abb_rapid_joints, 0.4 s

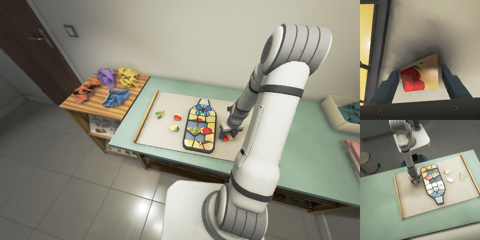R joints 11 35 127 0 18 -24, 461 -81 27, 0 0 -100, 23 -97 0, 70. Torso joints 514. Base. Camera -1 157 739, 62 5 -79, 9 -100 0
MoveAbsJ [11.3,34.8,127.4,-0.4,17.8,-24.5], vmax, fine, tool0;
g_MoveTo 69.6;
Set_torso [514.4];
Set_base [0.0,0.0,0.0];

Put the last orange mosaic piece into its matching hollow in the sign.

g_MoveTo 39.6;
